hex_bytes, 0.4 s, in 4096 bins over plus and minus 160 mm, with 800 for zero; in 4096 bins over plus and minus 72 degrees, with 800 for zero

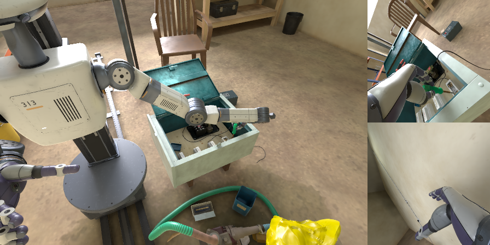R -216 277 127, 100 -1 -7, -6 -41 -91, 96, tips 15 -12 123, 21 106 124, 4 106 125, -13 107 122, -28 104 102. L 285 801 747, -26 97 0, 27 7 -96, 9, tips 15 -33 124, 23 -55 124, 6 -60 126, -10 -43 56, -22 -41 51. Base. Camera 1200, -2 71 70, 100 2 0

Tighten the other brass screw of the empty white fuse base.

8008008008008008000008008008008008008008008008008008008008008008007E87F38097BF7F4708FFF800800800800800800800800800800800800800800800800800800
